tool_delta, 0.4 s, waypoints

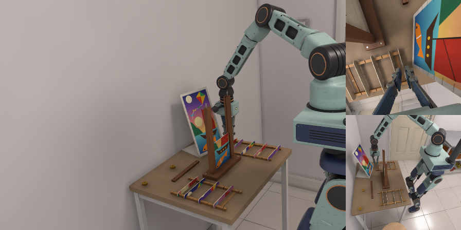R 200 645 1490, 0 100 0, -79 0 61, 14. Base. Camera 703, -4 32 95, 99 12 0

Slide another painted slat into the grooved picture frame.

R501500530500500500500 B500500500
